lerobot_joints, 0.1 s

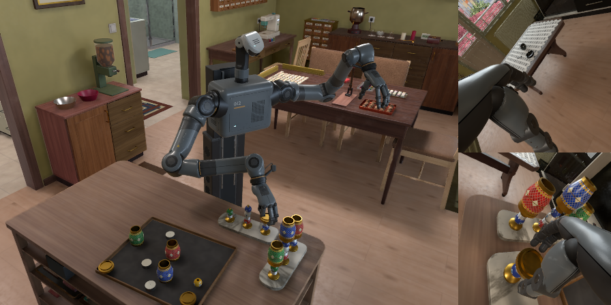R joints 22 46 -43 121 16 -83 64, 539 -159 102, 0 0 -100, 99 -12 0, 62, tips 16 7 124, 27 86 125, 6 86 125, -13 41 61. L joints 0 77 47 120 85 -103 20, 423 462 445, 0 0 -100, -100 0 0, 96, tips 17 13 122, 29 -106 123, 6 -107 125, -18 -107 121. Torso joints 674. Camera 1442 -857 1020, -76 43 -49, 49 87 2
{"right_j1.pos": 21.7, "right_j2.pos": 46.2, "right_j3.pos": -42.6, "right_j4.pos": 121.5, "right_j5.pos": 15.8, "right_j6.pos": -82.9, "right_j7.pos": 64.5, "right_grip.pos": 65, "right_thumb_x.pos": 16.0, "right_thumb_y.pos": 7.2, "right_thumb_z.pos": 123.6, "right_index_x.pos": 27.1, "right_index_y.pos": 85.5, "right_index_z.pos": 124.6, "right_middle_x.pos": 5.6, "right_middle_y.pos": 86.1, "right_middle_z.pos": 124.7, "right_ring_x.pos": -13.3, "right_ring_y.pos": 40.8, "right_ring_z.pos": 61.4, "left_j1.pos": -0.3, "left_j2.pos": 76.7, "left_j3.pos": 47.4, "left_j4.pos": 120.1, "left_j5.pos": 85.4, "left_j6.pos": -103.3, "left_j7.pos": 20.5, "left_grip.pos": 100, "left_thumb_x.pos": 16.8, "left_thumb_y.pos": 12.6, "left_thumb_z.pos": 122.0, "left_index_x.pos": 29.1, "left_index_y.pos": -106.0, "left_index_z.pos": 123.5, "left_middle_x.pos": 5.6, "left_middle_y.pos": -106.9, "left_middle_z.pos": 124.6, "left_ring_x.pos": -18.0, "left_ring_y.pos": -107.0, "left_ring_z.pos": 121.0, "t1.pos": 674.5}

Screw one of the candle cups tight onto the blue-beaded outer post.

{"right_j1.pos": 20.4, "right_j2.pos": 52.7, "right_j3.pos": -40.2, "right_j4.pos": 122.9, "right_j5.pos": 26.6, "right_j6.pos": -69.4, "right_j7.pos": 47.8, "right_grip.pos": 61, "right_thumb_x.pos": 16.8, "right_thumb_y.pos": 9.1, "right_thumb_z.pos": 123.6, "right_index_x.pos": 27.1, "right_index_y.pos": 84.5, "right_index_z.pos": 124.6, "right_middle_x.pos": 5.6, "right_middle_y.pos": 83.6, "right_middle_z.pos": 124.7, "right_ring_x.pos": -13.3, "right_ring_y.pos": 39.8, "right_ring_z.pos": 66.4, "left_j1.pos": -0.3, "left_j2.pos": 76.7, "left_j3.pos": 47.3, "left_j4.pos": 120.0, "left_j5.pos": 85.4, "left_j6.pos": -103.2, "left_j7.pos": 20.4, "left_grip.pos": 100, "left_thumb_x.pos": 16.8, "left_thumb_y.pos": 12.6, "left_thumb_z.pos": 122.0, "left_index_x.pos": 29.1, "left_index_y.pos": -106.0, "left_index_z.pos": 123.5, "left_middle_x.pos": 5.6, "left_middle_y.pos": -106.9, "left_middle_z.pos": 124.6, "left_ring_x.pos": -18.0, "left_ring_y.pos": -107.0, "left_ring_z.pos": 121.0, "t1.pos": 674.4}
